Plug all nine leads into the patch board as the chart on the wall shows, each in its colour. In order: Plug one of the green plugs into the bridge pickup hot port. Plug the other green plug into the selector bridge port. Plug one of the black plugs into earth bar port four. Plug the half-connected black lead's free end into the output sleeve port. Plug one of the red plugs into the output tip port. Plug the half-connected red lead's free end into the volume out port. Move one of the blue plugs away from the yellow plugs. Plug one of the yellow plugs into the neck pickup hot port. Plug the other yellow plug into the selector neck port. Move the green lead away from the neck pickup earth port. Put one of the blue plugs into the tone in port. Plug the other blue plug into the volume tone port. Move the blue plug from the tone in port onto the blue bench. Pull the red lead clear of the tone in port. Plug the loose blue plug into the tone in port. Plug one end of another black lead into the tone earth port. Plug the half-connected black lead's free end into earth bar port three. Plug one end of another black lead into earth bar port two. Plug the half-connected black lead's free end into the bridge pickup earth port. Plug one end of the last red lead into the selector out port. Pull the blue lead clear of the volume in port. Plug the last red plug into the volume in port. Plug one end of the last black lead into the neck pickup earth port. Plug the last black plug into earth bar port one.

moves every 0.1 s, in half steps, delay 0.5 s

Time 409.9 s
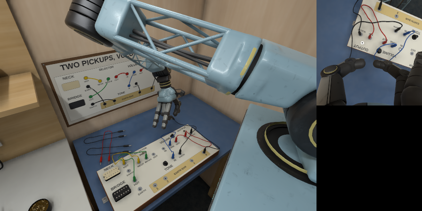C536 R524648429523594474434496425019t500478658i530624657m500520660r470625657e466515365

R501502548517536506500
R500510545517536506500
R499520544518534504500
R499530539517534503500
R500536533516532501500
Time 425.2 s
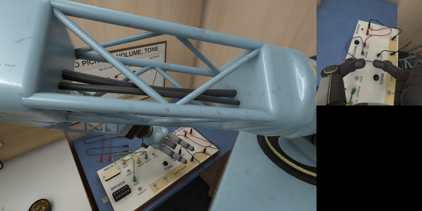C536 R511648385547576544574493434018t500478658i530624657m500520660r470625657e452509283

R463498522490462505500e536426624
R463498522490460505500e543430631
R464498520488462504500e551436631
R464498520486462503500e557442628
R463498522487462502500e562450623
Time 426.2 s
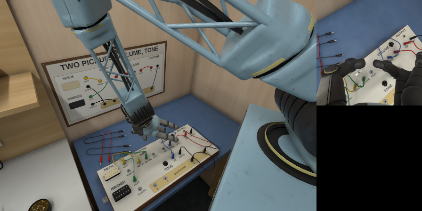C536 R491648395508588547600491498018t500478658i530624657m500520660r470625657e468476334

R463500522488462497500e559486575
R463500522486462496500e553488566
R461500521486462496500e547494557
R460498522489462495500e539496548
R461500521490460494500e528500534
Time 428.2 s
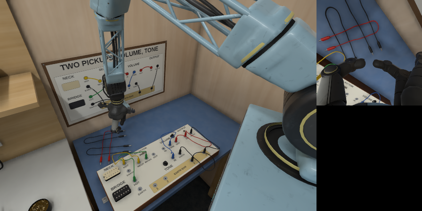C536 R450661416497600509514492599018t500478658i530624657m500520660r470625657e477488366

hold
hold
R497514505
R497530508
R499544509i500503498
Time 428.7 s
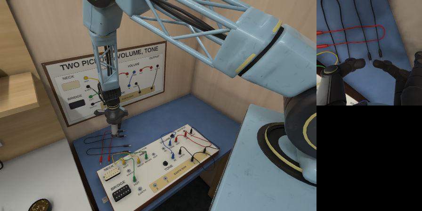C536 R448667417500600509499491600018t500478658i530622659m500520660r470625657e472495364

R499548509498496499500
R497542508i500507494
R496532510i500506495
R496522510497498501500
R496518510
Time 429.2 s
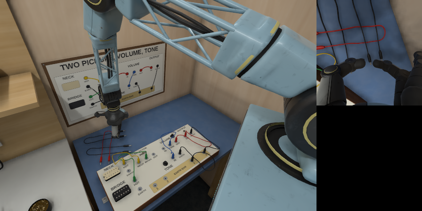C536 R447672418500600509499491600018t500478658i530620661m500520660r470625657e471500366

Ri500507493
Ri500509492
Ri500511490
Ri500512489
R495502508t500501501i500509492m500498500
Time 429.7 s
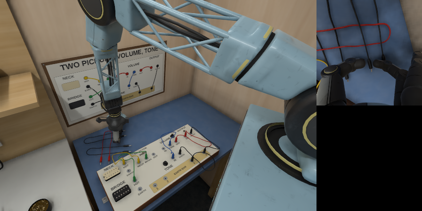C536 R448679418499599510499490599018t500478658i530619662m500520660r470625657e470505368

Rt500504501i500506495m500495500
R494502510i500505496m500495500
R494504510t500504500m500495500
Rt500504500m500495500
Rm500495500
R496506507t500498500m500499499
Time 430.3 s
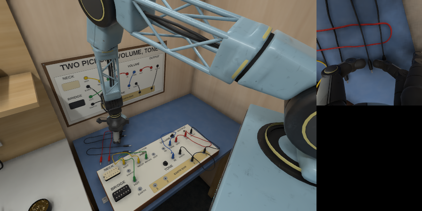C536 R448680418499600510499490600014t500480657i530620661m500518660r470625657e470506368

Rt500501499i500504497m500495497r500498502
Rt500502499i500501499m500494497r500496503
Ri500502498
Rm500495498r500497502
Rr500497503
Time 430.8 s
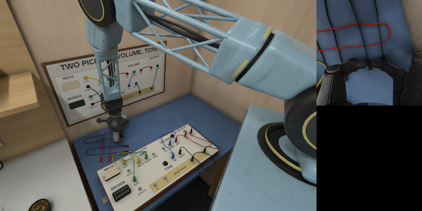C536 R448680418499599510499490599005t500484658i530619662m500513661r470625657e470506368

R495504504
R495502504
R496496502r500501499
R498486503
R498476503t500503499
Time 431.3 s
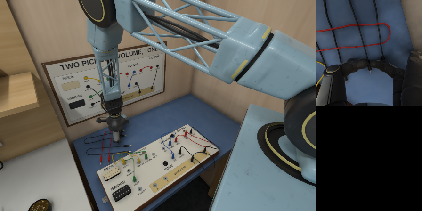C536 R447680419499600510499490600004t500484657i530616665m500511660r470620661e470507369

R498466503t500504498i500506495m500494497r500499501
R499464502i500506495r500497502
R499476502t500504498m500493496r500498502
hold
R501498503t500505498i500505496m500491496r500498502
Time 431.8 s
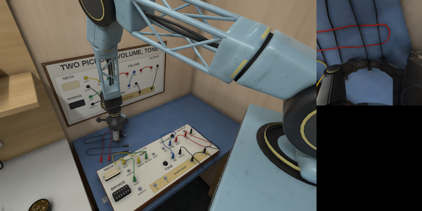C536 R447679419500600509498491600004t500484657i530614666m500511660r470620661e471506368

Rt500506497m500490495r500499500
R499494502
R499480502t500507497i500505496m500489494r500499500
R499460502t500508496i500504496m500488493r500495504
R500438500501504503500
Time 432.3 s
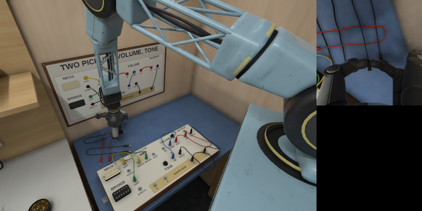C536 R447673419500600508498492600003t500484657i530613667m500511660r470618663e472501367

R497420498502508508500t500508496i500504497m500486492r500495504
R494404494500512514500t500509495m500485491
R489392491499516521500i500502498r500498501
R481386488500520523500i500501499m500484491r500496502
R477388481501520524500t500510494i500498501m500483489r500495503
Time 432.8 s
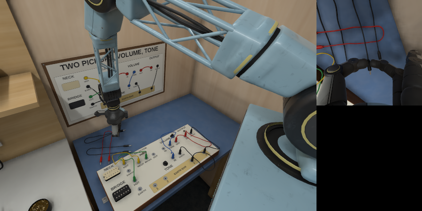C536 R447666419499600508499492600003t500485658i530611668m500511660r470613666e473495365

R470390477503520525500r500493504
R468390475503522525500t500511494i500503498m500482489r500494503
R470390477504522524500t500511493m500481488
R470390477506520525500t500512493i500506496
R466392474506520525500m500480487r500501500
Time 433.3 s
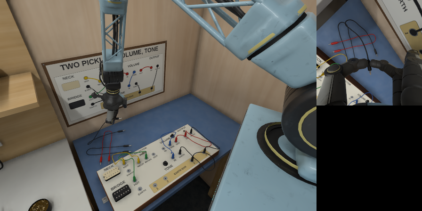C536 R443639416483598511515491598003t500485658i530608670m500511661r470607670e489469365

R470392477506522525500t500513492m500479486
R466392474509522524500
R466392474511522524500m500478485r500499500
R466392474512522522500
R468396475512520522500t500514491m500477484r500499500
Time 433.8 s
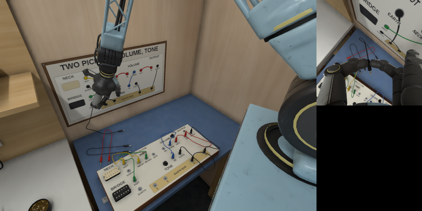C536 R434610410465591521536492593003t500485658i530610669m500511661r470602673e507448360

R470406477512520522500t500515491i500499500m500476483r500498501
R475420480513522520500m500475483r500497501
R479438485515522521500t500515490m500475482
R483456485516520519500m500474481r500498501
R493476493511514512500t500516489i500505497
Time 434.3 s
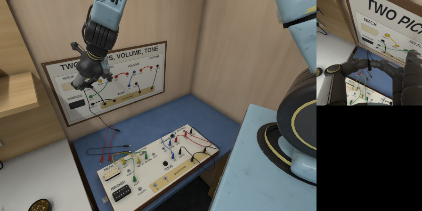C536 R426584404454581536553493584003t500485658i530611669m500511661r470601673e519436350

Rt500517489m500473480r500499501
Rt500516490i500504497m500474482r500498501
Rt500512492i500500499m500479486r500495502
Rt500509495i500498501m500484490r500493503
Rt500508495i500494503m500485491r500496502
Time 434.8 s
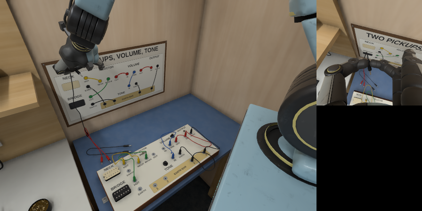C536 R421567400449566555570494572002t500485658i530604673m500511661r470598674e524430340

Ri500493504r500499501
Rr500501500
Ri500495502r500502499
hold
hold
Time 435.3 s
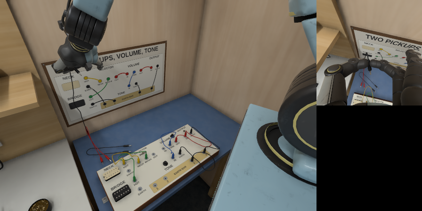C536 R421567400449566555570494571003t500485658i530606671m500511661r470593677e524430340

Ri500497501
hold
hold
hold
hold
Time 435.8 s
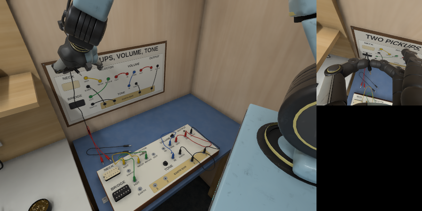C536 R421567400449566555570494571003t500485658i530597675m500511661r470594677e524430340

hold
hold
hold
hold
hold
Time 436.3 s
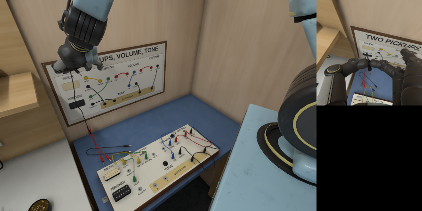C536 R421567400449566555570494571003t500485658i530595676m500511661r470594676e524430340

hold
hold
hold
hold
hold
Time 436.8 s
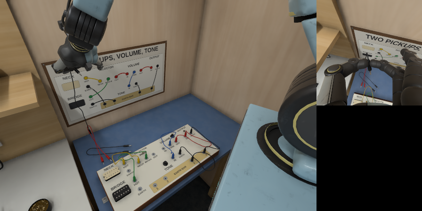C536 R421567400449566555570494571003t500485658i530595676m500511661r470594676e524430340

hold
hold
hold
hold
hold
